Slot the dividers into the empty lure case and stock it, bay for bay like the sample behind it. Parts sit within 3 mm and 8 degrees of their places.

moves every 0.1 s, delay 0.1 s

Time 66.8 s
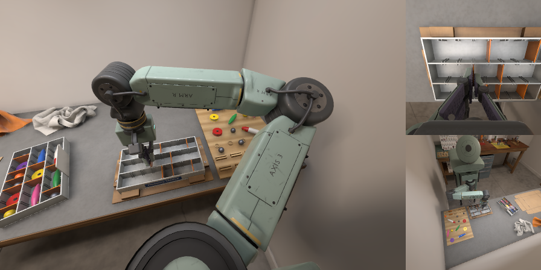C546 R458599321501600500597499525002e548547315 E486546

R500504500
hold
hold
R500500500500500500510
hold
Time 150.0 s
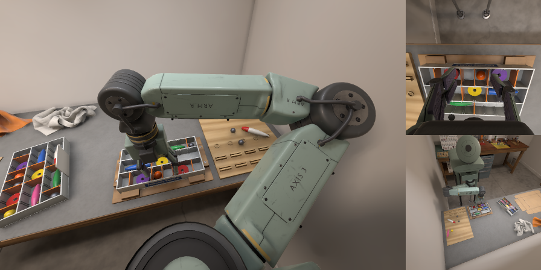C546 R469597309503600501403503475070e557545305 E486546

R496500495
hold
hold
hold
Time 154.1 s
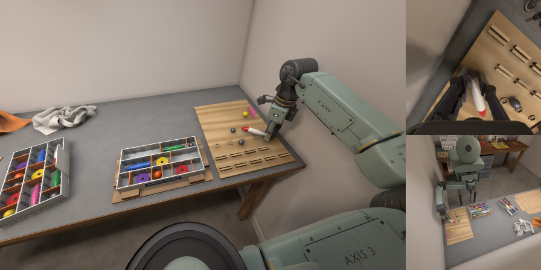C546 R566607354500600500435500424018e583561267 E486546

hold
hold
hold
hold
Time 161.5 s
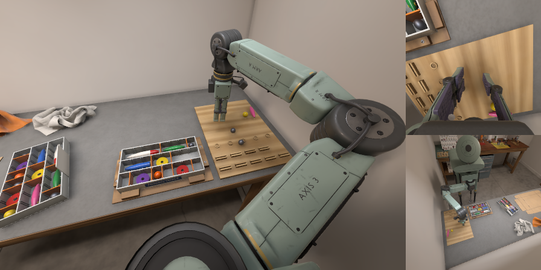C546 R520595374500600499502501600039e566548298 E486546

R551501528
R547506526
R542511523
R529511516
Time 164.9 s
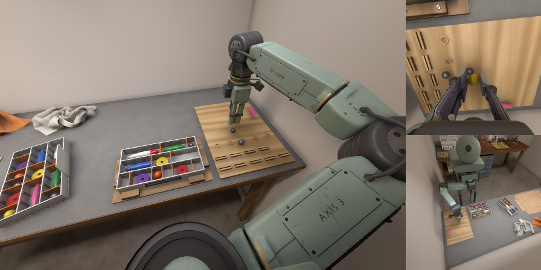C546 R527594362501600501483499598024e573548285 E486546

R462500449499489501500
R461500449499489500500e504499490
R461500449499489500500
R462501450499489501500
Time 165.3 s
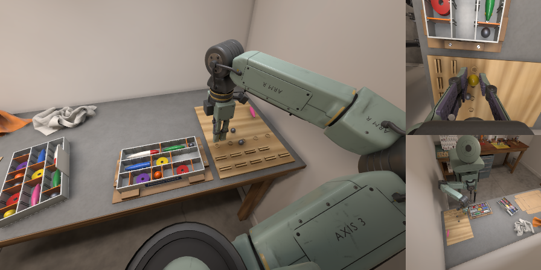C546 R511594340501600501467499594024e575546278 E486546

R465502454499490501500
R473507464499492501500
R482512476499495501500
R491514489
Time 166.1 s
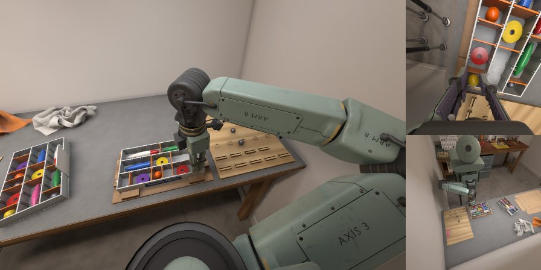C546 R495600318500600500452500588024e575546277 E486546

R500500500500499500510
hold
hold
hold
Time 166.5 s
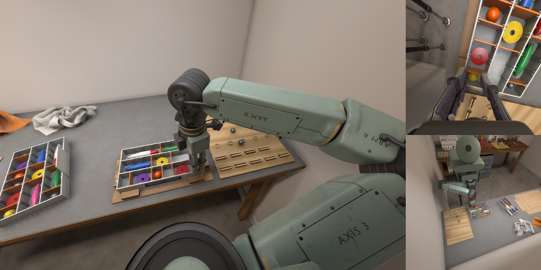C546 R495601318500600500451500587033e575546278 E486546

hold
hold
R502493502499500500489
R505487505499499500500
R515487515500495500500
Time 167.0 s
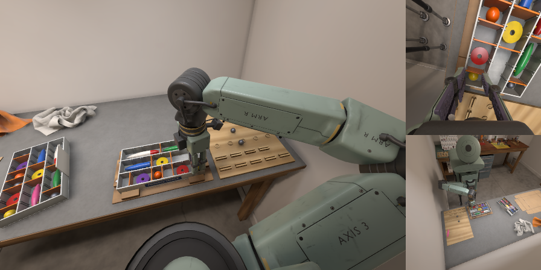C546 R495600318500600500451500587033e575546278 E486546

R526491527500491500500
R535495537500488500500e507520501
R540499542500486500500
R543501545500484500500e502506500
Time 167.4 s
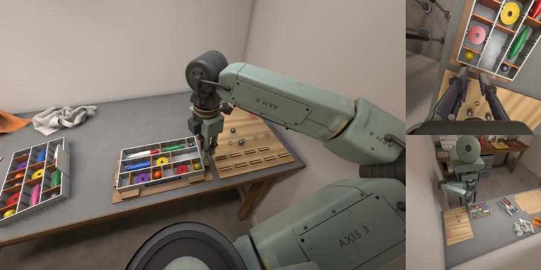C546 R505595329500600500441500581023e577550277 E486546

R544501545501484499500e499497500
R544500545502484499500
R544500545501485499500e497505511
R544500546501485499500e493494512
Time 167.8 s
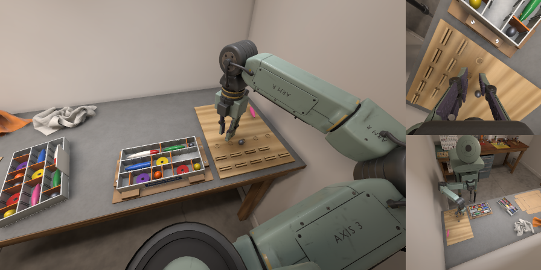C546 R526595351499600499422500563023e577553280 E486546

R543500546501484499500e492494515
R543500545501484499500
R544502546501485499500
R540507542501486499500
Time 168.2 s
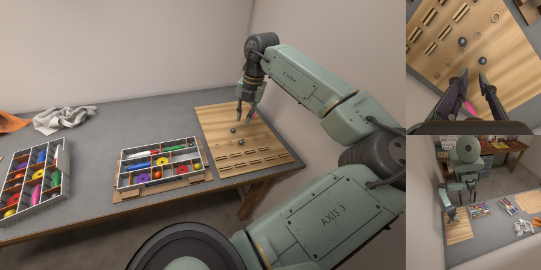C546 R542595368499600499411500545023e574553286 E486546

R535511536502487499500
R524510526502491499500
R513507515501495499500
R505503506
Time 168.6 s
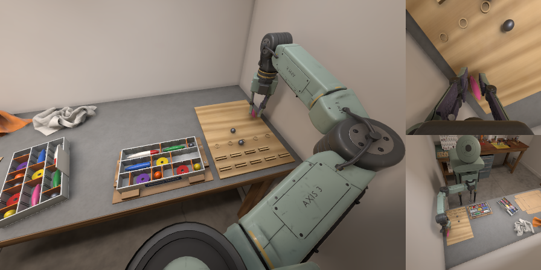C546 R557599383499600499404500529023e570556296 E486546

hold
hold
hold
R499511500
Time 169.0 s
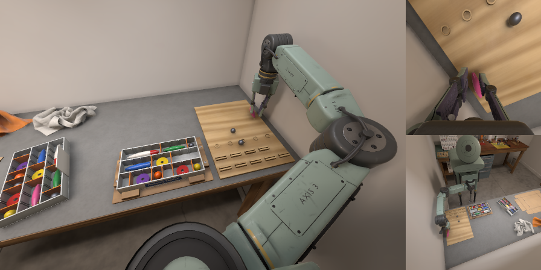C546 R558600384500600500404500527023e569557297 E486546

R499521499
R500521499
R500513499
R500506499
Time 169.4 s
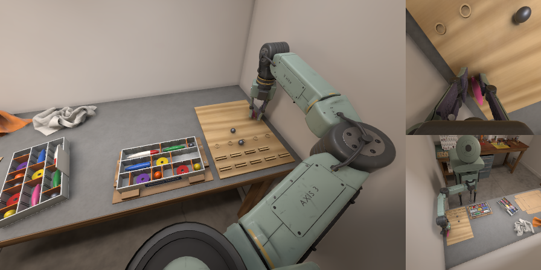C546 R558606384500600500404500527023e570560296 E486546

R500502500
hold
R500500500500499500483
hold
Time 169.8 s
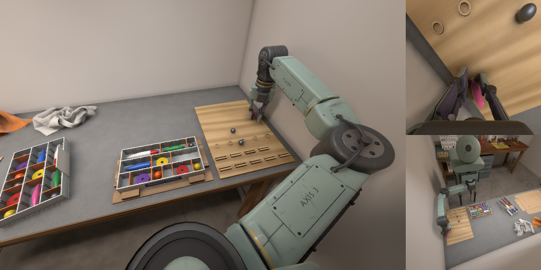C546 R558608384500600500404500527023e571561296 E486546

hold
hold
hold
hold
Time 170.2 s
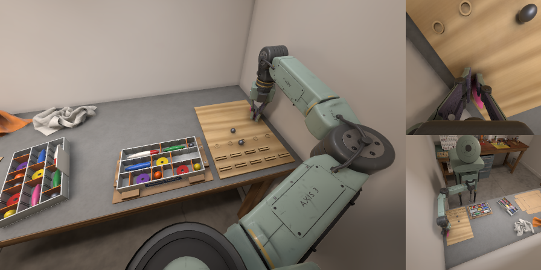C546 R558608384500600500404500526009e571561296 E486546

hold
hold
R500493500
R499484500500501500500
R496472497501502500500
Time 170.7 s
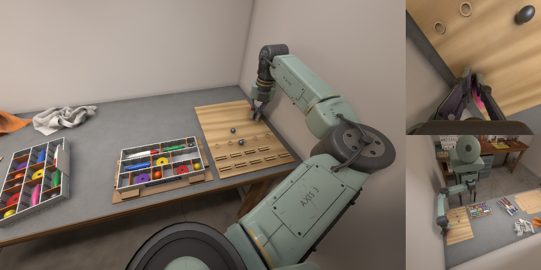C546 R558606384500600500404500527008e571560296 E486546

R490466493501504500500
R477474484500511500500
R464485476500517500500
R456495470500520500500
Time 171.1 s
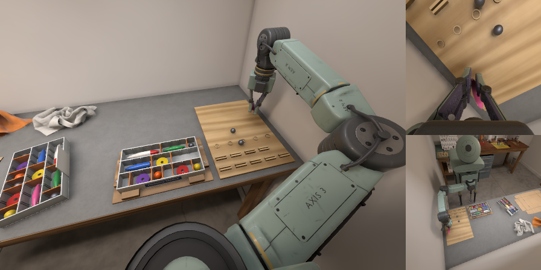C546 R551594379501600500408500538008e570554293 E486546

R450498466500523501500
R448500464499524501500
R448500465499525501500
R447500464499525501500
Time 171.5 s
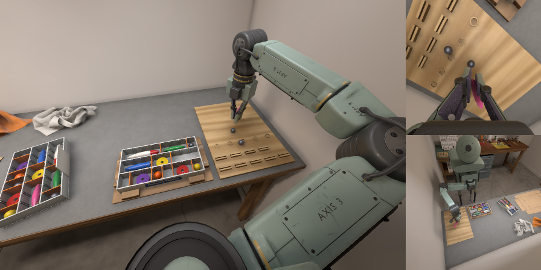C546 R530594364501600501425500567008e573549287 E486546

R447500464499524501500
R448500465500524501500e495491501
R447500464500525501500e494499509
R448501465499524501500e492500514
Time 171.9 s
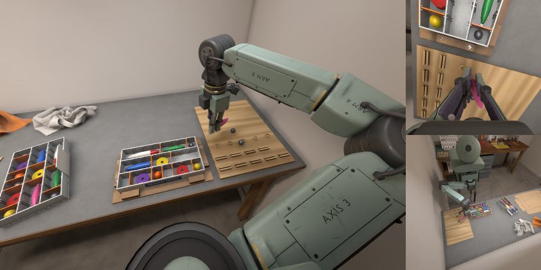C546 R507593349501600501455500589008e571542285 E486546

R448500465499524501500e489499518
R448500465499524503500e487493516
R451500467498522505500
R461502474496517509500
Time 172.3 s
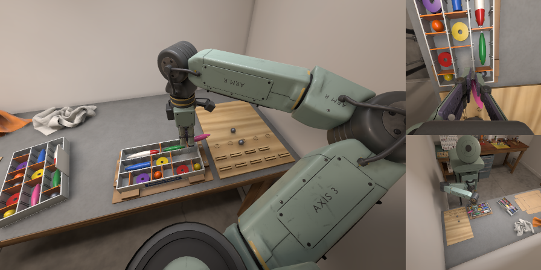C546 R485594334499600500489500599008e566541291 E486546

R472505483495512513500
R486508492497506510500
R495508497499502505500
hold
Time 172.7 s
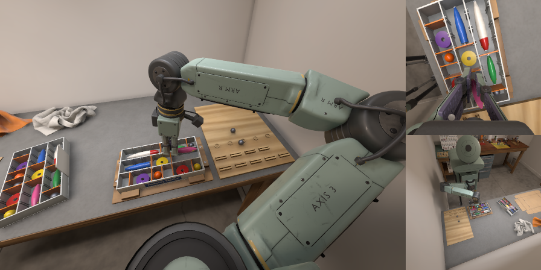C546 R475596327486599497503504600008e566541292 E486546

hold
hold
R501502501498500505500
R503505501497500511500
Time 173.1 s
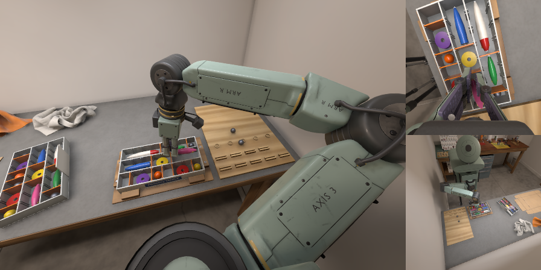C546 R475597327484599496503504600008e567542291 E486546

R505506502496500514500
R505506502496500515500
R504505502497500513500e516535489
R503504501498500510500
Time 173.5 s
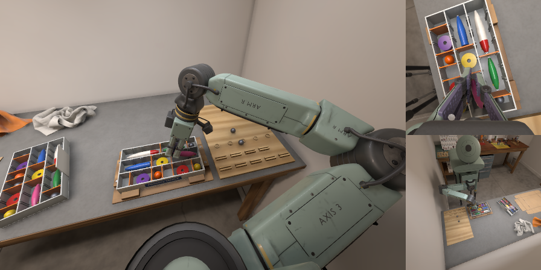C546 R477599328464593491502511599008e574555287 E486546

R502503500498500506500
R502502500499500504500
hold
hold
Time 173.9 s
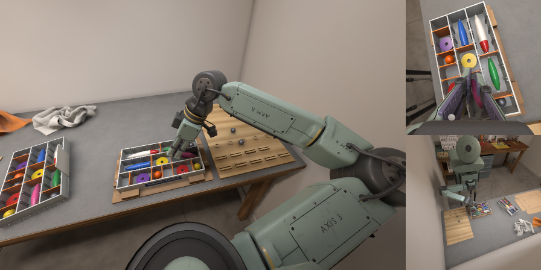C546 R478600328455589489500513599008e578563284 E486546

hold
R500500500499500500504
hold
hold
hold
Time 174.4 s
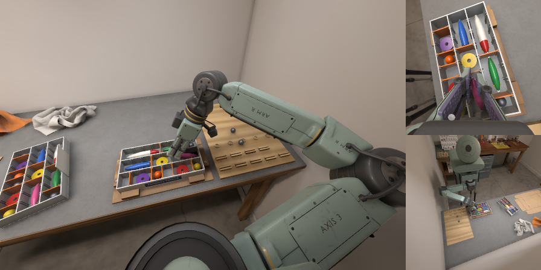C546 R478600328455589488500514599012e578564284 E486546

hold
hold
R500494500501500496500
R502487500503500492524
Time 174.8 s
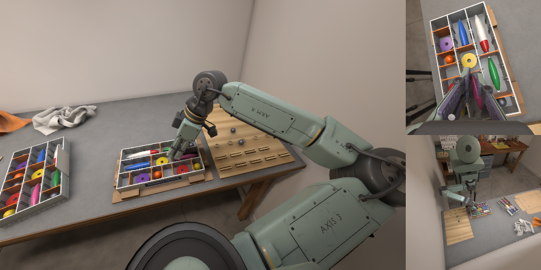C546 R478600328455589488500514599012e578564284 E486546

R508487502505495485500
R516491504506487480500
R525495507509477478500
R533499509511469480500
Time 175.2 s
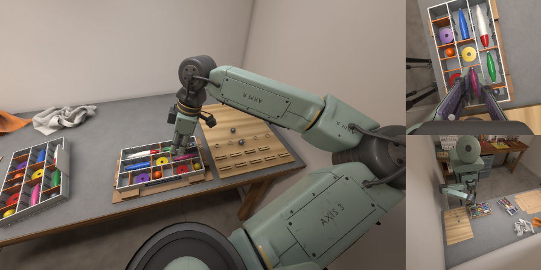C546 R483595329480598492490506599012e571548288 E486546

R537500511509465486500e503506500
R537500511506464492500e510517494
R537501511503463497500e512511484
R536501510501462499500e513506478
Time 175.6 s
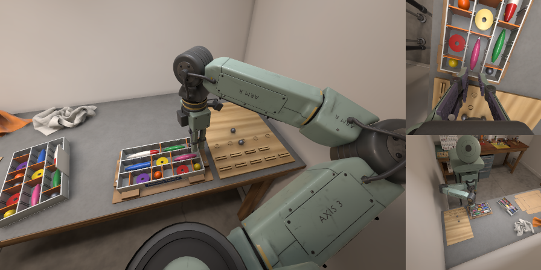C546 R497595333499600499447500585025e573551287 E486546

R537500510500462500500e511502477
R536500510500463500500e508496477
R537500510501462500500e507499479
R535500510501463500500e506501483
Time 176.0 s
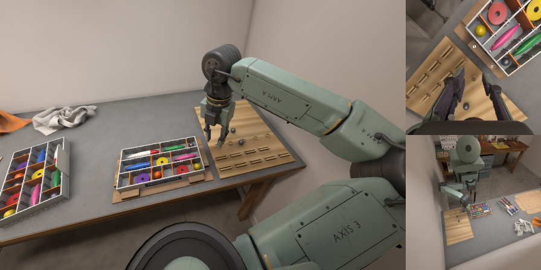C546 R513595338499600499410500543036e578552278 E486546

R536501510500462499500e505502486
R536501510500463499500e504499486
R534506509500465500500e504501487
R530510508501469500500e505508490
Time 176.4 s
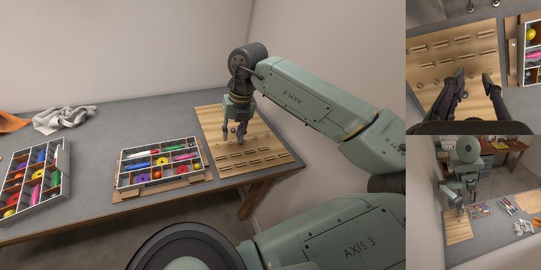C546 R528595342500600499401500489036e580553271 E486546

R519510506501478500500e503507495
R510507503500488499500e501500497
R504503501e500497498
Re500498498
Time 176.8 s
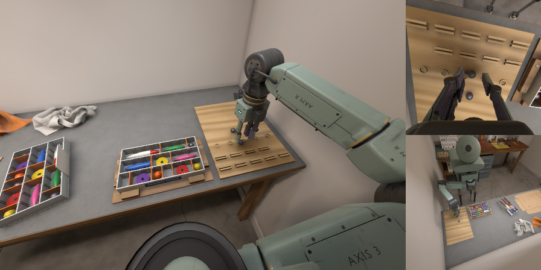C546 R537599345500600499410499457036e582555268 E486546

R500500500500500500500
hold
R500501500
R500509500
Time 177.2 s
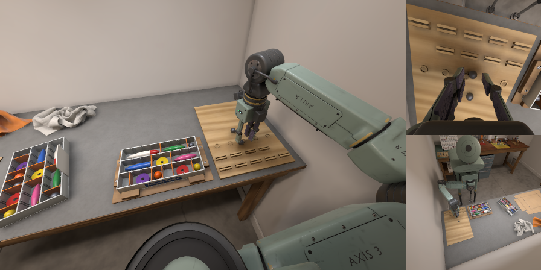C546 R538599345500600500410500456036e581554268 E486546

R500517500
R501516500
R500511500
R500505500
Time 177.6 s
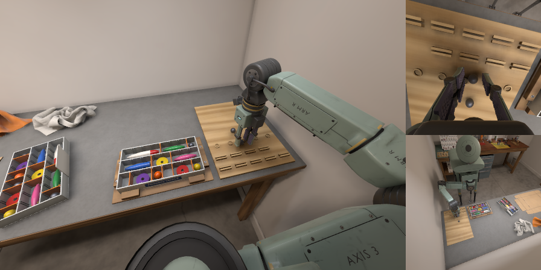C546 R538605345500600499410500456036e582557267 E486546

hold
hold
R500500500501500500479
hold
hold
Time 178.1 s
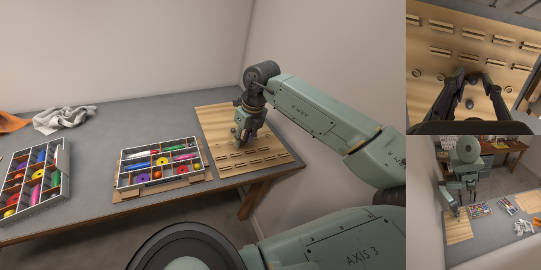C546 R538606345500600500410500456036e582558267 E486546

hold
hold
hold
hold
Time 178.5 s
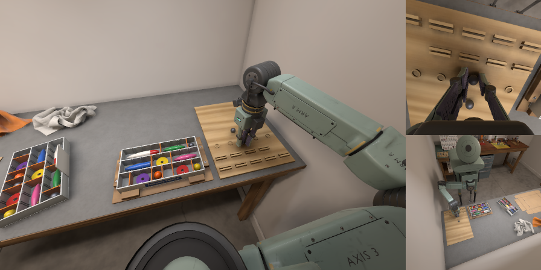C546 R538606345500600500410500456021e582558267 E486546

hold
R500493500
R500486500
R497477499
R491472496
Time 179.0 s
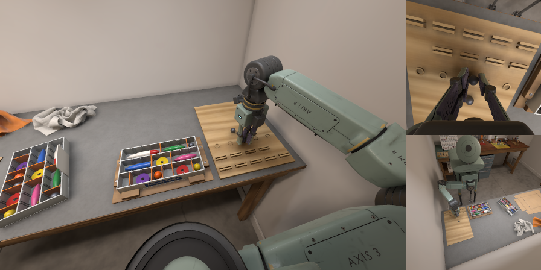C546 R538602345500600500410500456021e582556267 E486546

R477479490
R464491484
R454498481
R449499479
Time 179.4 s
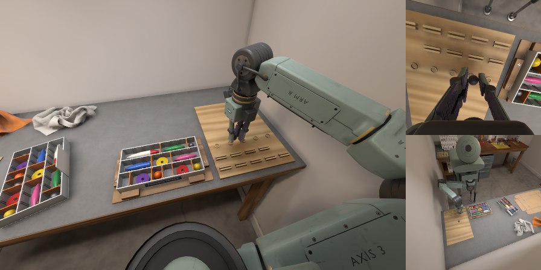C546 R526595340500600501410501456021e580551268 E486546

R446500477
R446500477
R447500477499500501500
R446500477e485498534
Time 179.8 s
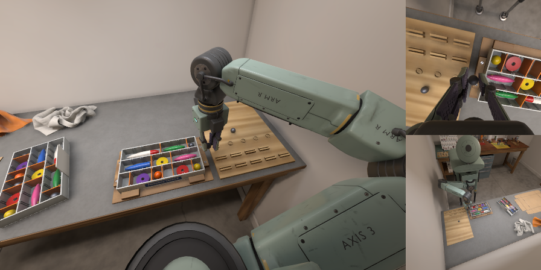C546 R503595330501600501410501456021e576545275 E486546

R446500477e481501540
R446500477e477505546
R447500477e471499544
R445500477e464500548
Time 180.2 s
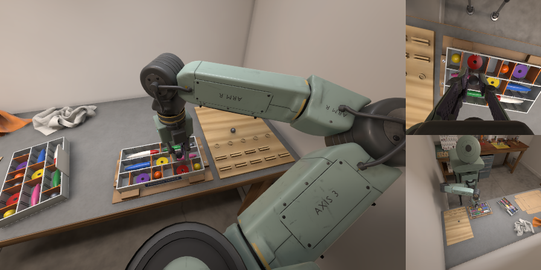C546 R480595320500600500410500456021e567543291 E486546

R446500477e458501548
R447500478e453502546
R448500478e448504543
R452501480e449504536
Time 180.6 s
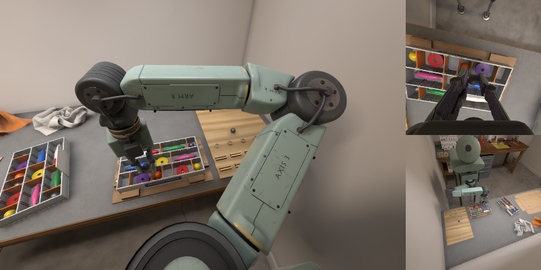C546 R457595310501600500410501456021e549543312 E486546

R463507484e459501524
R477512490e475499512
R489512496
R497509499
